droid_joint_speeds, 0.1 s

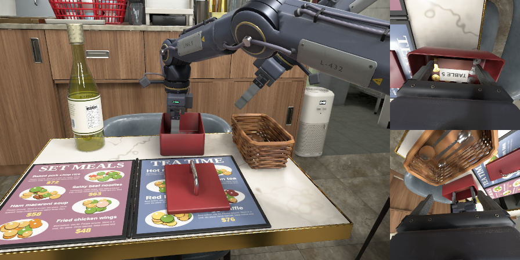R joints -39 50 -4 92 -51 20 49, 541 123 964, 52 28 -81, -48 88 0, 110. L joints 7 75 12 32 -34 74 -119, 691 246 845, 2 3 -100, 82 -58 0, 102. Torso joints 530. Camera 64 668 1163, 73 -57 -38, -61 -79 2

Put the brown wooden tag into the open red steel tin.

[0.00, 0.00, 0.00, 0.00, 0.00, 0.00, 0.00, 0.00, -0.08, -0.28, 0.01, 0.07, 0.04, 0.23, 0.01, 0.08, 0.000]
